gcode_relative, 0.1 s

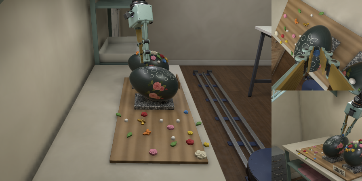R 965 138 1089, -12 43 -89, 41 -79 -44, 20. Base. Camera 965 1257 1446, 4 -90 -43, -100 -4 -1

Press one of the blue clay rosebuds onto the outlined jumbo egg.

G91 G1 X0.0 Y0.0 Z0.0 A0.0 B0.0 C0.0 S14.1
